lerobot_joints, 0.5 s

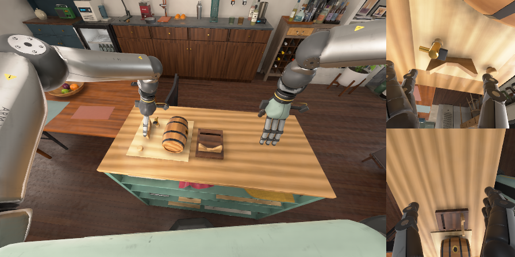R joints -37 135 32 116 -61 25 -22, 479 -322 174, 0 0 -100, -99 17 0, 126, tips 0 -75 145, 23 74 147, 0 74 147, -23 74 147. L joints 107 13 -128 73 -76 18 147, 621 205 82, -1 26 -96, -100 -1 0, 126, tips 0 75 145, 23 -103 129, 0 -74 147, -23 -103 129. Torso joints 755. Base. Camera 132 -6 607, 63 -4 -77, -6 -100 0
{"right_j1.pos": -36.8, "right_j2.pos": 135.0, "right_j3.pos": 31.6, "right_j4.pos": 115.8, "right_j5.pos": -61.0, "right_j6.pos": 24.6, "right_j7.pos": -21.8, "right_grip.pos": 100, "right_thumb_x.pos": 0.0, "right_thumb_y.pos": -75.4, "right_thumb_z.pos": 145.1, "right_index_x.pos": 23.0, "right_index_y.pos": 73.7, "right_index_z.pos": 146.7, "right_middle_x.pos": 0.0, "right_middle_y.pos": 73.7, "right_middle_z.pos": 146.7, "right_ring_x.pos": -23.0, "right_ring_y.pos": 73.7, "right_ring_z.pos": 146.7, "left_j1.pos": 107.2, "left_j2.pos": 12.8, "left_j3.pos": -127.8, "left_j4.pos": 73.3, "left_j5.pos": -75.7, "left_j6.pos": 17.6, "left_j7.pos": 147.0, "left_grip.pos": 100, "left_thumb_x.pos": 0.0, "left_thumb_y.pos": 75.5, "left_thumb_z.pos": 145.1, "left_index_x.pos": 23.0, "left_index_y.pos": -102.7, "left_index_z.pos": 128.9, "left_middle_x.pos": 0.0, "left_middle_y.pos": -74.4, "left_middle_z.pos": 147.0, "left_ring_x.pos": -23.0, "left_ring_y.pos": -102.7, "left_ring_z.pos": 129.2, "t1.pos": 754.9, "forward.pos": 0.0, "left.pos": 0.0, "turn_left.pos": 0.0}

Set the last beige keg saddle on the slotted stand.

{"right_j1.pos": -36.8, "right_j2.pos": 134.9, "right_j3.pos": 31.6, "right_j4.pos": 115.8, "right_j5.pos": -61.0, "right_j6.pos": 24.5, "right_j7.pos": -21.8, "right_grip.pos": 100, "right_thumb_x.pos": 0.0, "right_thumb_y.pos": -75.3, "right_thumb_z.pos": 145.1, "right_index_x.pos": 23.0, "right_index_y.pos": 73.6, "right_index_z.pos": 146.8, "right_middle_x.pos": 0.0, "right_middle_y.pos": 73.6, "right_middle_z.pos": 146.8, "right_ring_x.pos": -23.0, "right_ring_y.pos": 73.6, "right_ring_z.pos": 146.8, "left_j1.pos": 105.8, "left_j2.pos": 13.2, "left_j3.pos": -128.9, "left_j4.pos": 73.4, "left_j5.pos": -73.3, "left_j6.pos": 16.6, "left_j7.pos": 148.2, "left_grip.pos": 100, "left_thumb_x.pos": 0.0, "left_thumb_y.pos": 75.4, "left_thumb_z.pos": 145.4, "left_index_x.pos": 23.0, "left_index_y.pos": -101.9, "left_index_z.pos": 129.4, "left_middle_x.pos": 0.0, "left_middle_y.pos": -74.3, "left_middle_z.pos": 147.0, "left_ring_x.pos": -23.0, "left_ring_y.pos": -102.0, "left_ring_z.pos": 129.2, "t1.pos": 755.2, "forward.pos": 0.2, "left.pos": 0.0, "turn_left.pos": 0.0}
